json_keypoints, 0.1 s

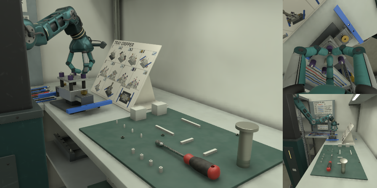R 385 -402 148, 0 0 -100, -42 91 0, 13, tips 0 -15 136, 13 8 137, -13 8 137. Base. Camera -711 -10 361, 82 -51 -26, -53 -85 0
{"arm": {"points": [384.6, -401.7, 267.9, 391.7, -416.8, 147.9, 377.7, -386.5, 147.9], "thumb": [0.0, -14.7, 136.0], "index": [13.1, 7.6, 136.9], "middle": [-13.0, 7.5, 136.7]}, "base": [0.0, 0.0, 0.000]}

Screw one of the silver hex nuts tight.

{"arm": {"points": [384.7, -401.4, 267.9, 390.1, -413.0, 147.9, 379.4, -389.6, 147.9], "thumb": [0.0, -9.7, 137.0], "index": [8.1, 4.6, 136.9], "middle": [-8.0, 4.5, 136.7]}, "base": [0.1, 0.0, 0.000]}
